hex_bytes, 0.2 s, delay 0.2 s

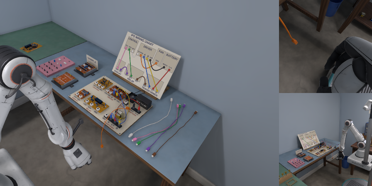R -228 1036 596, -26 87 41, 74 45 -49, 9, tips 24 45 155, 25 88 157, 9 62 105, -14 57 94, -31 55 84. Base. Camera 1719, 7 66 74, 99 -11 0

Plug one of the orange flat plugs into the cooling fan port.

80E7F1850731746687EF8800800800800800800800800800800800800800800800800800800
